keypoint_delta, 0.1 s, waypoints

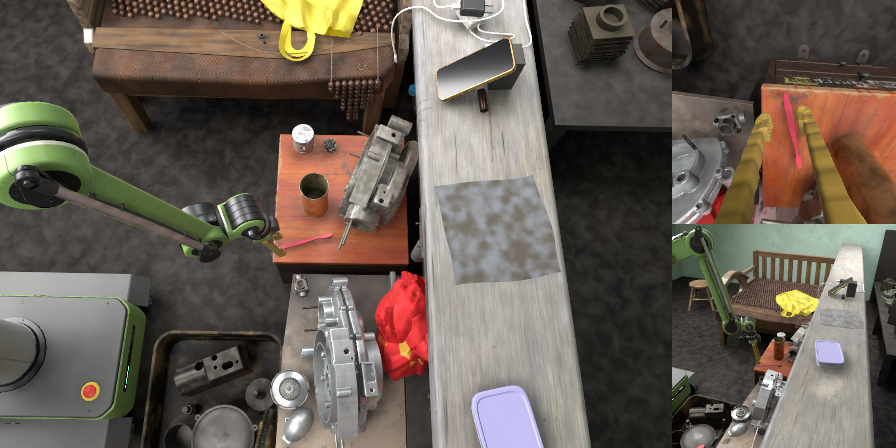R -143 1310 415, 20 98 4, -26 1 97, 31. Camera 1648, 1 94 34, 100 -1 0

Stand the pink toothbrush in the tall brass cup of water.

R499505499502499502502498502
